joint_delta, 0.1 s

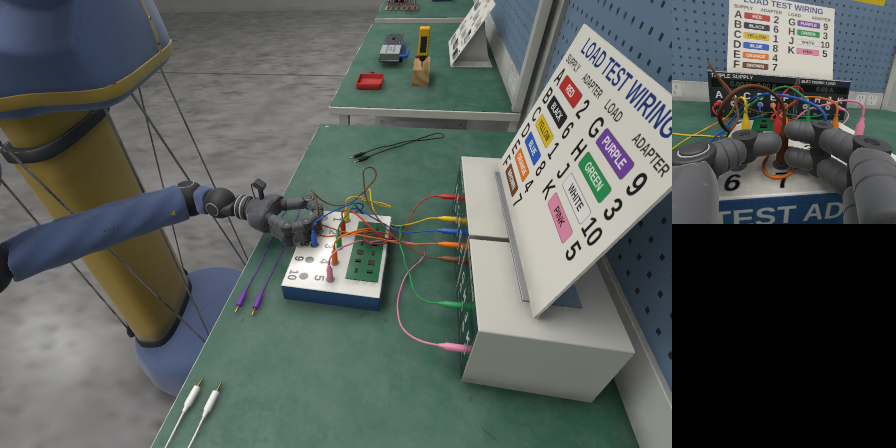R joints -17 27 -46 114 69 -3 98, 558 -261 876, 95 -31 0, -31 -95 1, 3, tips 0 -14 159, 15 10 161, -15 12 160. Torso joints 850. Base. Camera 639 -906 1416, -5 76 -65, 100 2 -5

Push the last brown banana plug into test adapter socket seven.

R502499498490501502505497t500512492i500490494m500489494 B500500500
